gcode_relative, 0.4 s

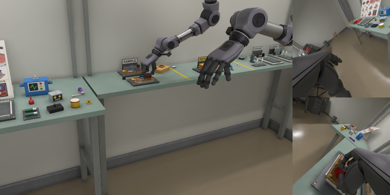R 328 -323 32, 4 -1 -100, 100 8 4, 1, tips 15 34 108, 22 56 110, 5 45 65, -12 42 58, -28 40 52. L 435 380 272, 0 0 -100, -100 0 0, 96, tips 15 12 123, 26 -105 124, 5 -106 125, -16 -106 122, -40 -102 103. Base. Camera 1027 1029 587, -41 -81 -41, -90 44 3

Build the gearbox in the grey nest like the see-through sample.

T1 G91 G1 X0.0 Y0.0 Z0.9 A0.0 B0.0 C0.0 S2.3
T1 M100 (thumb) -0.8 -3.6 0.7
T1 M100 (index) -0.1 4.5 1.7
